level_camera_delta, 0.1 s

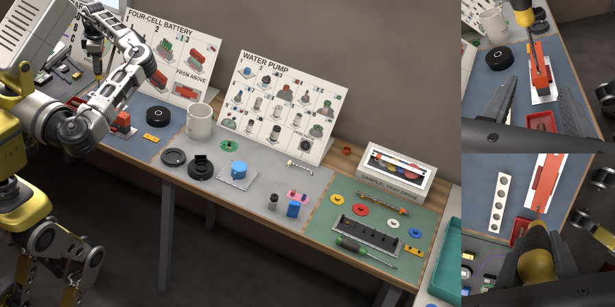R -340 1134 1655, 0 100 0, 7 0 -100, 29. L -432 1215 1703, 79 42 -44, -59 37 -72, 50. Base. Camera 1381, 7 67 74, 99 -11 0

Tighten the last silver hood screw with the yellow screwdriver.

R501500499500443500471 L500500500 B500500500
